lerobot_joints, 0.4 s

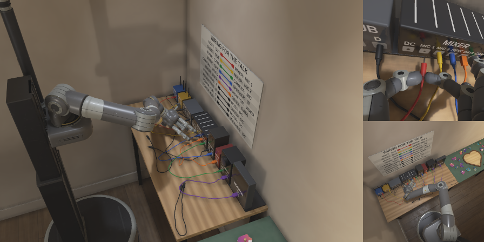R joints 34 99 62 103 52 -92 27, 708 83 45, 69 -25 -68, -7 -96 28, 4, tips 0 -15 159, 30 94 177, 0 12 161, -30 94 176. Torso joints 923. Base. Camera 155 -1349 1382, 26 72 -64, 94 -35 -1
{"j1.pos": 33.6, "j2.pos": 99.1, "j3.pos": 61.6, "j4.pos": 103.5, "j5.pos": 52.3, "j6.pos": -92.4, "j7.pos": 27.4, "grip.pos": 2, "thumb_x.pos": 0.0, "thumb_y.pos": -15.1, "thumb_z.pos": 158.8, "index_x.pos": 30.3, "index_y.pos": 94.4, "index_z.pos": 176.7, "middle_x.pos": 0.0, "middle_y.pos": 11.8, "middle_z.pos": 161.4, "ring_x.pos": -30.3, "ring_y.pos": 94.3, "ring_z.pos": 176.1, "t1.pos": 923.3, "forward.pos": 0.0, "left.pos": 0.0, "turn_left.pos": 0.0}

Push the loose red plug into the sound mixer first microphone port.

{"j1.pos": 33.8, "j2.pos": 99.8, "j3.pos": 61.8, "j4.pos": 102.6, "j5.pos": 51.5, "j6.pos": -91.5, "j7.pos": 26.7, "grip.pos": 0, "thumb_x.pos": 0.0, "thumb_y.pos": -2.1, "thumb_z.pos": 150.8, "index_x.pos": 30.3, "index_y.pos": 91.4, "index_z.pos": 177.7, "middle_x.pos": 0.0, "middle_y.pos": -10.2, "middle_z.pos": 147.4, "ring_x.pos": -30.3, "ring_y.pos": 91.3, "ring_z.pos": 177.1, "t1.pos": 924.8, "forward.pos": 0.0, "left.pos": 0.0, "turn_left.pos": 0.0}
